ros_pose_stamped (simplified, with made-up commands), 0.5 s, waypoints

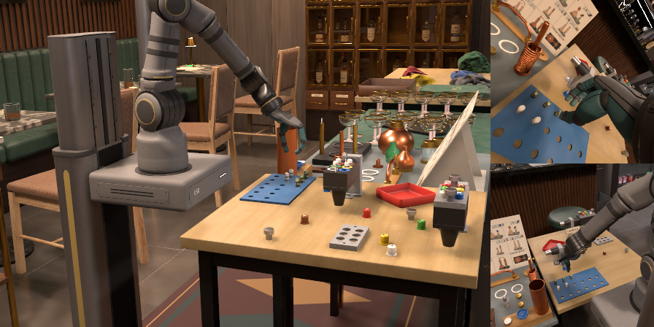R 345 212 98, 0 -1 -100, 100 -5 0, 21, tips 12 23 105, 20 56 106, 5 56 106. Base. Camera 857 -1341 488, -38 89 -25, 92 38 -3
pose: {position: {x: 0.3446, y: 0.2122, z: 0.0983}, orientation: {x: 0.725, y: 0.689, z: -0.002, w: 0.002}}
gripper: {position: 0.0206}
thumb: {thumb_x: 0.0124, thumb_y: 0.0228, thumb_z: 0.1048}
index: {index_x: 0.0202, index_y: 0.0560, index_z: 0.1057}
middle: {middle_x: 0.0054, middle_y: 0.0559, middle_z: 0.1055}
base: {forward: 0.0000, left: 0.0000, turn_left: 0.000}

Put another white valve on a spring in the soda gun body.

pose: {position: {x: 0.3231, y: 0.2271, z: 0.0361}, orientation: {x: 0.707, y: 0.708, z: 0.000, w: -0.002}}
gripper: {position: 0.0208}
thumb: {thumb_x: 0.0126, thumb_y: 0.0226, thumb_z: 0.1049}
index: {index_x: 0.0202, index_y: 0.0561, index_z: 0.1056}
middle: {middle_x: 0.0053, middle_y: 0.0559, middle_z: 0.1055}
